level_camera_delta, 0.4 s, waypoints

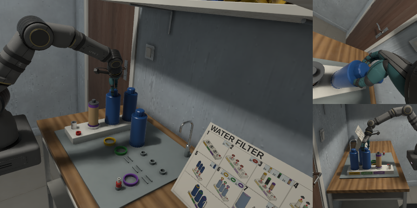R -172 385 1009, 2 100 -1, -4 1 100, 53, tips 12 6 104, 20 71 105, 6 72 105. Base. Camera 608, 5 39 92, 99 -12 0

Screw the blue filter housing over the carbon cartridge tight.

R501500500500395502501t500500500i500500500m500500500 B500500500
